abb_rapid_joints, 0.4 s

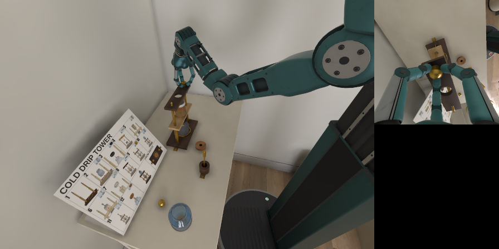R joints 49 47 78 -11 -87 -166, 441 -445 1013, 0 1 -100, -41 91 1, 22, tips 0 -21 152, 16 9 153, -17 10 153. Torso joints 698. Base. Camera 351 324 1474, 9 -71 -70, -100 -5 -7
MoveAbsJ [49.0,46.5,78.4,-10.5,-86.6,-166.2], vmax, fine, tool0;
g_MoveTo 22.5;
Set_thumb [0.0,-20.7,152.1];
Set_index [16.1,9.3,152.5];
Set_middle [-16.7,9.6,152.6];
Set_torso [698.0];
Set_base [0.0,0.0,0.0];

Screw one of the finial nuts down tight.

MoveAbsJ [44.5,53.6,63.1,-37.0,-98.1,-122.8], vmax, fine, tool0;
g_MoveTo 6.5;
Set_thumb [0.0,-10.3,147.2];
Set_index [2.1,1.5,144.5];
Set_middle [-2.2,0.8,144.7];
